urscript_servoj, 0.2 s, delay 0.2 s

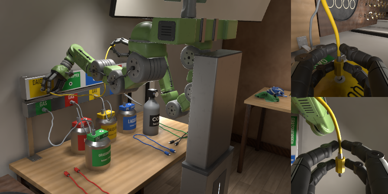R joints 9 -10 43 124 71 -78 1, 529 -95 606, 81 56 14, -15 -4 99, 2, tips 18 -8 148, 18 10 148, -18 15 146, -18 -13 146. L joints -15 60 24 21 78 141 32, 688 215 388, 2 70 -71, 4 71 70, 1, tips 18 6 147, 18 -11 148, -18 -14 146, -18 13 146. Torso joints 787. Base. Camera -503 984 767, 57 -77 -28, -80 -61 4
servoj([0.1574, -0.1831, 0.7564, 2.1636, 1.2325, -1.3530, 0.0218]) # right
rq_move(250) # right
set_thumb([0.018, -0.008, 0.148]) # right
set_index([0.018, 0.010, 0.148]) # right
set_middle([-0.018, 0.015, 0.146]) # right
set_ring([-0.018, -0.013, 0.146]) # right
servoj([-0.2574, 1.0424, 0.4248, 0.3595, 1.3689, 2.4680, 0.5666]) # left
rq_move(252) # left
set_thumb([0.018, 0.006, 0.147]) # left
set_index([0.018, -0.011, 0.148]) # left
set_middle([-0.018, -0.014, 0.146]) # left
set_ring([-0.018, 0.013, 0.146]) # left
set_torso([0.787])
set_base([0.000, 0.000, 0.0000])

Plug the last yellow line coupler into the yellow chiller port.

servoj([0.1573, -0.1783, 0.7541, 2.1566, 1.2327, -1.3507, 0.0193]) # right
rq_move(255) # right
set_thumb([0.018, 0.012, 0.137]) # right
set_index([0.018, -0.017, 0.133]) # right
set_middle([-0.018, -0.008, 0.135]) # right
set_ring([-0.018, 0.009, 0.135]) # right
servoj([-0.2530, 1.1633, 0.2657, 0.3553, 1.4298, 2.3997, 0.6453]) # left
rq_move(255) # left
set_thumb([0.019, -0.032, 0.117]) # left
set_index([0.018, 0.042, 0.101]) # left
set_middle([-0.018, 0.035, 0.106]) # left
set_ring([-0.018, -0.036, 0.106]) # left
set_base([0.000, 0.000, 0.0004])
